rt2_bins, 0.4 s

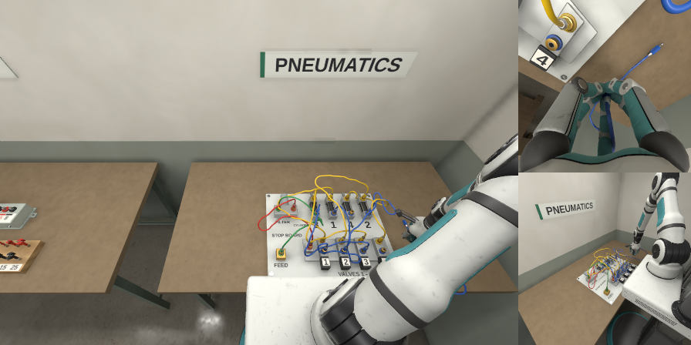R 350 -415 124, 6 -16 -99, -12 -98 15, 11, tips 0 -9 143, 10 -3 145, 9 12 145, -9 14 145, -10 -3 146. Base. Camera 18 184 933, 64 0 -77, 0 -100 0

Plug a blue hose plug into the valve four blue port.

0 119 166 136 108 143 179 255 128 128 128 128 129 128 130 127 128 126 126 128 129 128 128 128 128 128
